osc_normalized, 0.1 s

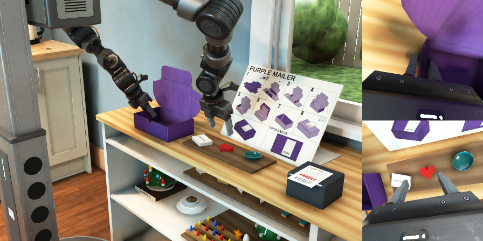R 453 -391 98, 37 8 -92, 1 -100 -8, 75. L 463 27 46, 58 -5 -82, -3 -100 3, 26. Base. Camera -579 -1349 634, 62 71 -34, 75 -66 -1

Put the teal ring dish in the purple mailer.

[0.009, -0.150, -0.028, -0.032, 0.006, -0.005, -0.41, -0.018, 0.028, 0.092, -0.040, -0.010, -0.099, 0.53, 0.000, 0.000, 0.000]
